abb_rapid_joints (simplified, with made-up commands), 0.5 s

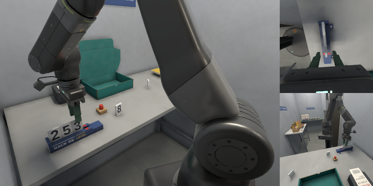R joints -49 41 92 0 47 -66, 420 317 103, 0 0 -100, 91 43 0, 41. Torso joints 489. Camera -111 239 448, 85 -28 -45, -29 -96 4
MoveAbsJ [-49.2,40.7,92.0,-0.2,47.3,-65.8], v10, fine, tool0;
g_MoveTo 41.1;
Set_torso [488.6];

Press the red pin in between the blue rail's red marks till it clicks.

MoveAbsJ [-38.1,40.3,84.0,-0.2,55.8,-76.9], v300, fine, tool0;
